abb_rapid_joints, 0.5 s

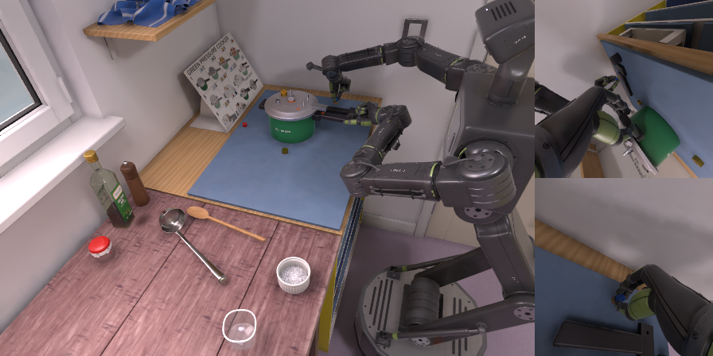R joints 87 52 -101 64 61 -93 117, 528 -526 44, -1 0 -100, -21 -98 0, 9, tips 15 34 124, 24 59 125, 7 57 126, -10 40 63, -21 40 56. L joints 62 -13 -90 95 0 -74 -19, 419 -254 114, 95 2 -30, 7 96 27, 24, tips 15 -27 124, 24 -64 126, 7 -66 125, -10 -43 56, -22 -42 51. Torso joints 446. Base. Camera 230 899 877, 32 -67 -67, -93 -37 -7
T_ROB_R: MoveAbsJ [86.6,52.1,-101.1,64.4,60.6,-93.3,116.8], vmax, fine, tool0;
T_ROB_R: g_MoveTo 8.9;
T_ROB_R: Set_thumb [15.5,33.9,124.4];
T_ROB_R: Set_index [23.6,58.6,125.2];
T_ROB_R: Set_middle [6.6,56.9,125.8];
T_ROB_R: Set_ring [-9.8,40.3,63.0];
T_ROB_R: Set_little [-21.2,39.6,56.4];
T_ROB_L: MoveAbsJ [62.2,-13.3,-90.4,95.4,0.5,-74.1,-18.6], vmax, fine, tool0;
T_ROB_L: g_MoveTo 23.8;
T_ROB_L: Set_thumb [15.0,-26.6,124.4];
T_ROB_L: Set_index [23.8,-64.4,125.7];
T_ROB_L: Set_middle [6.5,-66.4,125.5];
T_ROB_L: Set_ring [-9.8,-42.9,55.5];
T_ROB_L: Set_little [-22.0,-41.6,50.6];
Set_torso [446.3];
Set_base [0.0,0.0,0.0];

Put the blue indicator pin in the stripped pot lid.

T_ROB_R: MoveAbsJ [90.6,52.4,-99.5,68.0,59.7,-97.1,113.9], vmax, fine, tool0;
T_ROB_R: g_MoveTo 0.0;
T_ROB_R: Set_thumb [16.1,40.3,122.7];
T_ROB_R: Set_index [22.8,55.3,124.1];
T_ROB_R: Set_middle [6.3,52.8,123.7];
T_ROB_R: Set_ring [-9.7,40.9,58.4];
T_ROB_R: Set_little [-21.4,41.2,53.0];
T_ROB_L: MoveAbsJ [62.2,-13.3,-90.4,95.5,0.4,-74.2,-18.5], vmax, fine, tool0;
T_ROB_L: g_MoveTo 8.5;
T_ROB_L: Set_thumb [13.0,-35.8,122.3];
T_ROB_L: Set_index [23.1,-62.8,125.2];
T_ROB_L: Set_middle [6.2,-58.3,123.2];
T_ROB_L: Set_ring [-9.9,-43.1,55.3];
T_ROB_L: Set_little [-21.7,-41.6,50.5];
Set_base [0.1,0.0,0.0];
